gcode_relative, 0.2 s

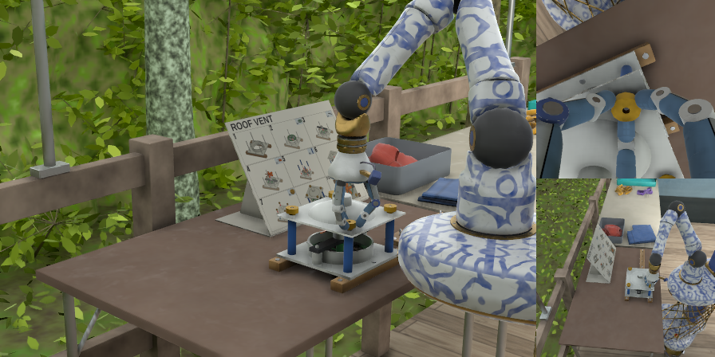R 343 -36 139, 0 0 -100, 98 21 0, 22, tips 0 -19 146, 17 9 146, -16 10 146. Base. Camera 44 1471 665, 29 -92 -27, -95 -30 0

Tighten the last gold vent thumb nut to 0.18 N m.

G91 G1 X0.1 Y0.8 Z-0.3 A0.0 B-0.3 C-22.4 S7.2
